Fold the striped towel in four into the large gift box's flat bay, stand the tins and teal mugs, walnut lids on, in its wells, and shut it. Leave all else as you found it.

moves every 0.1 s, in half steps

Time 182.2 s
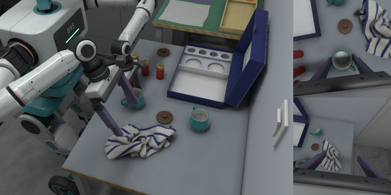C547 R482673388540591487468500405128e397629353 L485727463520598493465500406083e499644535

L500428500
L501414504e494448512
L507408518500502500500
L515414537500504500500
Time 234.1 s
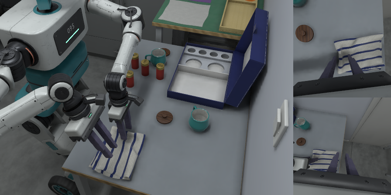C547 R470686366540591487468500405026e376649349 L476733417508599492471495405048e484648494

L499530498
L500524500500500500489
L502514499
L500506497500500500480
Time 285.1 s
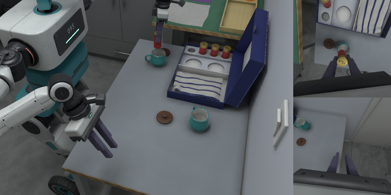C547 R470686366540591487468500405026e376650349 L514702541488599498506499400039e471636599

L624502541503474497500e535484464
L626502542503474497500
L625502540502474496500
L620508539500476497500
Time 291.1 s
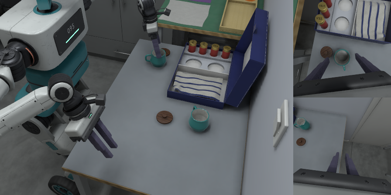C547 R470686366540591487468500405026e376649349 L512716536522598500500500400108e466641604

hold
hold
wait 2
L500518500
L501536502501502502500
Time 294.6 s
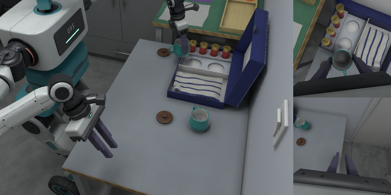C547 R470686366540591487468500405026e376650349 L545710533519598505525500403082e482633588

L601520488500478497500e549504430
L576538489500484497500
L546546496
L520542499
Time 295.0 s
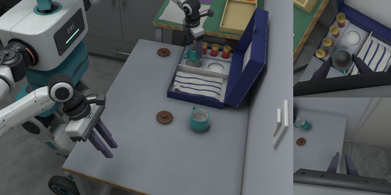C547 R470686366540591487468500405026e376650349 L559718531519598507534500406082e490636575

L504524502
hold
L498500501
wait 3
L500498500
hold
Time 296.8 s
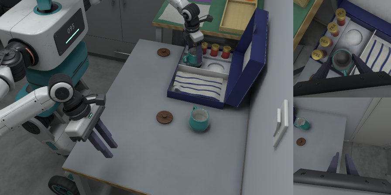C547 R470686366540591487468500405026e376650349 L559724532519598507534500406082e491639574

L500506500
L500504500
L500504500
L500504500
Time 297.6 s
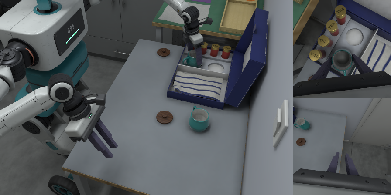C547 R470686366540591487468500405026e376650349 L559727531520598507534500406082e492640574

hold
hold
L497502500500498500512
hold
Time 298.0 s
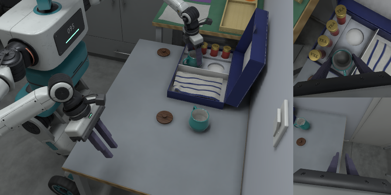C547 R470686366540591487468500405026e376650349 L559728532520598508535500406082e492641574

L497502500498500501500
L500502500
hold
hold
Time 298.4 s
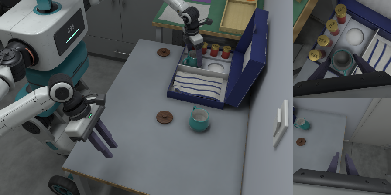C547 R470686366540591487468500405026e376650349 L559728532519598507534500406094e492641574

L500496500
L500478500
L499458498
L495438491500504497500
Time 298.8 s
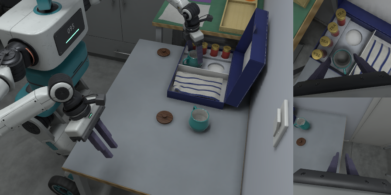C547 R470686366540591487468500405026e376650349 L559722531519598507534500406094e491639575

L497428477500508497514
L495444440499518493500e502468483
L493470400497530490500
L491488378498538488500
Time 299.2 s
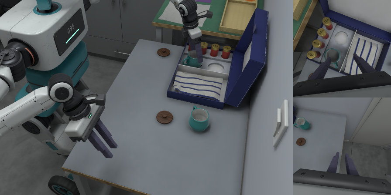C547 R470686366540591487468500405026e376650349 L558711515526596502517497402102e491633572

L492496373499540486500
L491498371496540485500
L491498371496540485500
L489498372497540487500e515500439
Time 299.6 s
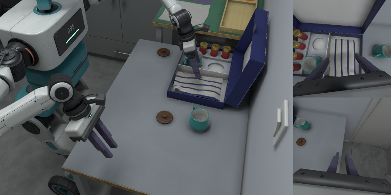C547 R470686366540591487468500405026e376650349 L556711487535593491486495401108e495633560

L491498371497540487500e513498433
L491498371496540485500
L488498371496540485500
L489496372496540485500
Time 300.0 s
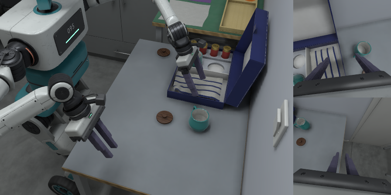C547 R470686366540591487468500405026e376650349 L553710459540589478457497410108e498634544

L489498372496540485500
L489504382497534487500
L491512399497528490500
L493518428498516494500
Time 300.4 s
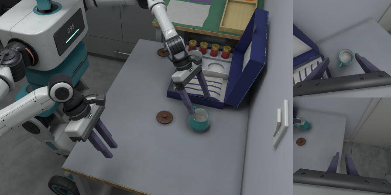C547 R470686366540591487468500405026e376650349 L551712435540585466436500423108e498639528

L496524460
L499516483499500498500
L500506497
hold
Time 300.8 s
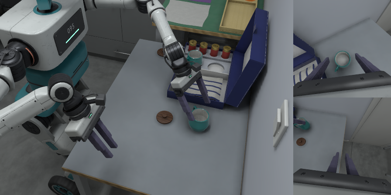C547 R470686366540591487468500405026e376650349 L550715431541585466436500423108e497642523

hold
hold
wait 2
L503518497
L508536494
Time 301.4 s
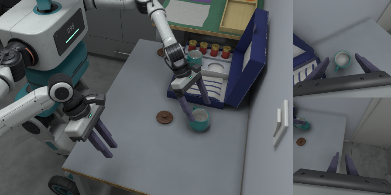C547 R470686366540591487468500405026e376650349 L551717431541585466436500423108e497643523

L508548494500502500500
L509546495
L506540495
L506528495
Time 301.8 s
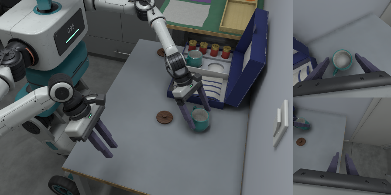C547 R470686366540591487468500405026e376650349 L553727430541585465435500424108e497649520

L503514497
hold
hold
L501500502500500500460
L500500500500500500460e500496497
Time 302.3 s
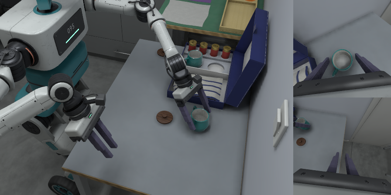C547 R470686366540591487468500405026e376650349 L553728430541585465435500424108e496650519

L500500500500500500460e501496494
Le500498497
L500500500500500500460
L501500502500500500490
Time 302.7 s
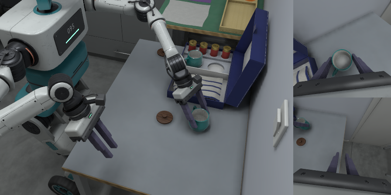C547 R470686366540591487468500405026e376650349 L553728430541585465435500424082e496650519

L500500500500500500490
L500500500500500500490
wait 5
L503478500
L501454502
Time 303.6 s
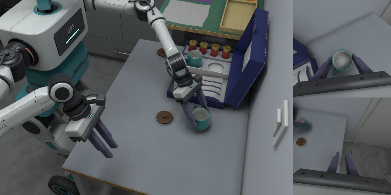C547 R470686366540591487468500405026e376650349 L553725430541585465435500424082e496649519

L504428505500498500500
L505420516500496500500
L522432552500488500500
L535458590500480500500
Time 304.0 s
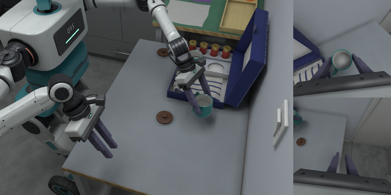C547 R470686366540591487468501405026e376650349 L556710438543585468441500420082e497640525

L545480616500474500500e508472576
L548494623500472500500e505480573
L547498624501470502500e501488571
L547500624501470502500e497492569
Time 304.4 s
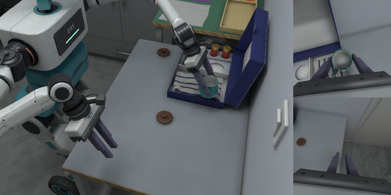C547 R470686366540591487468501405026e376650349 L566709464548585478459500409082e498636542

L548500626500472500500e496498568
L548500626500472500500e494498562
L548498626500470500500
L547498624502470499500
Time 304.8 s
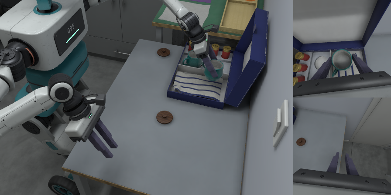C547 R470686366540591487468501405026e376650349 L577709492552585489480499402082e497636556

L545498626503472500500
L546502623501472502500
L539520605500478500500
L530538581502486499500
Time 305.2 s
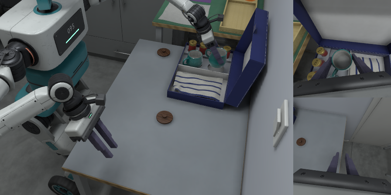C547 R470686366540591487468500405026e376650349 L586712517552585499498500400082e495638565

L519544552502492499500e499516508
L510538528
L504520512
L500506503
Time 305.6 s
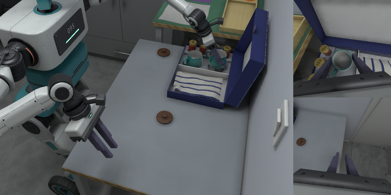C547 R470686366540591487468500405026e376649349 L588719522553585500500500400082e495642566

hold
hold
hold
L500498500
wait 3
L499504498
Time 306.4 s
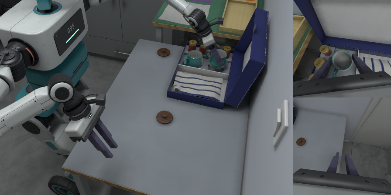C547 R470686366540591487468500405026e376650349 L588719522553585500500500400082e495642566

L499508498
L499510498499500498500
L500508500
L498510501
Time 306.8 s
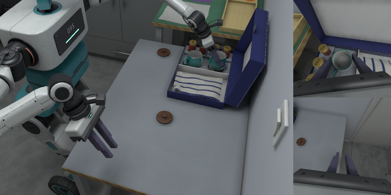C547 R470686366540591487468500405026e376650349 L588722522553585500500500400082e495643566

L500510500
L500508500
L500506500
L500506500
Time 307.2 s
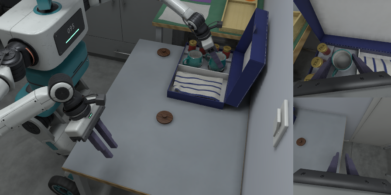C547 R470686366540591487468500405026e376650349 L588724522553585500500500400082e495644566

L499504498
L500504500
L500504500
L500506500
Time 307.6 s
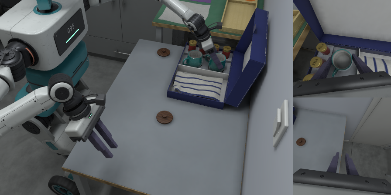C547 R470686366540591487468500405026e376650349 L588725522553585500500500400082e495644565

L497506500
L498506501
L500506500
L500504500
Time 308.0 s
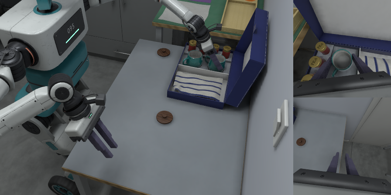C547 R470686366540591487468500405026e376650349 L588727522553585500500500400082e496645565

hold
hold
L500502500500500500512
hold
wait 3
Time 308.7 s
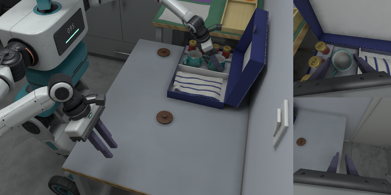C547 R470686366540591487468500405026e376650349 L588727522553585500500500400094e496645565

hold
L497492500
L497472500
L494450502
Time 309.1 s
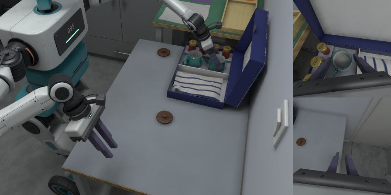C547 R470686366540591487468500405026e376650349 L588723522553585500500500400094e495644566

L482432507500500503500
L460432517499498506460
L427456536499492508500e466466563
L399484551499488511500e455474578
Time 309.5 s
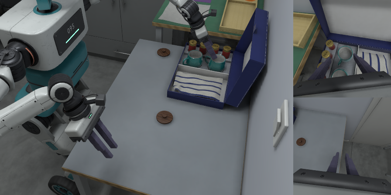C547 R470686366540591487468501405026e376650349 L576711527550587501504499400084e490637575

L386498559497488513500e447488584
L381502560499488514500
L381504560499488514500
L381504560499488514500
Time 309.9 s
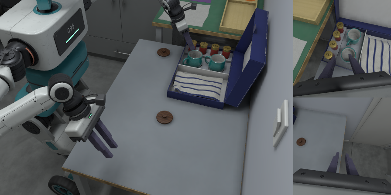C547 R470686366540591487468501405026e376649349 L551711540542591504513498401054e478637593

L381504560500486516500
L387504561498484517500
L397504563498482523500
L414514559496478524500
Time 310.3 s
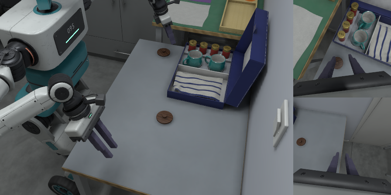C547 R470686366540591487468501405026e376649349 L527712553530595506525498403054e462643607

L444540548498480523500
L468558534500484518500
L481556518
L488540510500498503500
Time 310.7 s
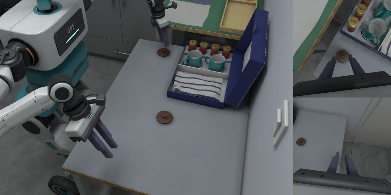C547 R470686366540591487468500405026e376649349 L521723560519598507534500406054e458646610

L493518503
L498504501
hold
hold
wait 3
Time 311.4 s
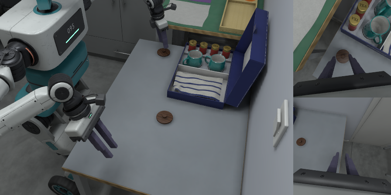C547 R470686366540591487468500405026e376649349 L520724560520598507534500406054e457647610

L502516499
L503532497
L503542497
L505540496
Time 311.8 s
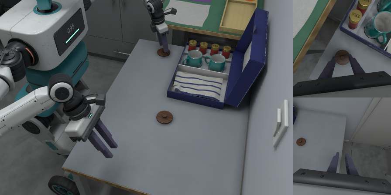C547 R470686366540591487468500405026e376649349 L521731559519598507534500406054e459647609

L502534499
L501526502
L501514502
hold
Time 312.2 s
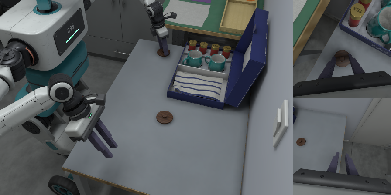C547 R470686366540591487468500405026e376649349 L521735560520598507534500406053e460648608

hold
L500502500498500501460
L500502500500500500460
L500502500500500500460
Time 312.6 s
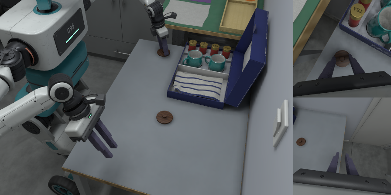C547 R470686366540591487468500405026e376649349 L521735560520598507534500406053e460648608

hold
hold
L500502500500500500469
hold
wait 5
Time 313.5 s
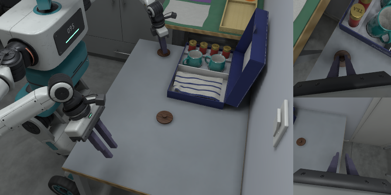C547 R470686366540591487468500405026e376649349 L521735560519598507534500406020e460648608

L500480500
L502454499
L503430497
L508418494500502500500
